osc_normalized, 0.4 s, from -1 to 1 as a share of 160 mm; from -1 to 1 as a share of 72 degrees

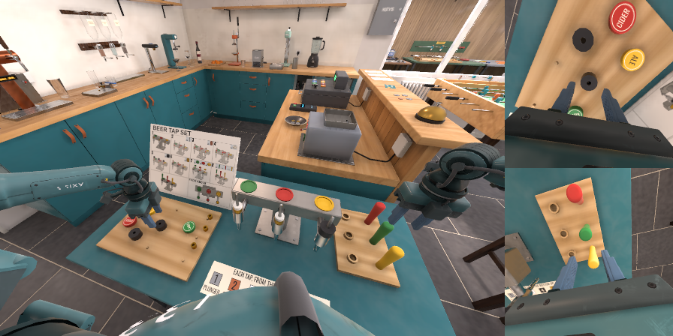R 441 -340 186, 0 0 -100, -10 -100 0, 46. L 382 417 79, -1 0 -100, 96 27 -1, 50. Base. Head 11 40. Camera 113 16 591, 75 15 -64, 19 -98 0

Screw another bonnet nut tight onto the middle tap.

[0.000, 0.000, 0.000, 0.000, 0.000, 0.000, 0.17, 0.004, -0.002, -0.218, 0.000, 0.000, 0.000, 0.09, 0.000, 0.000, 0.000, 0.000, 0.000]
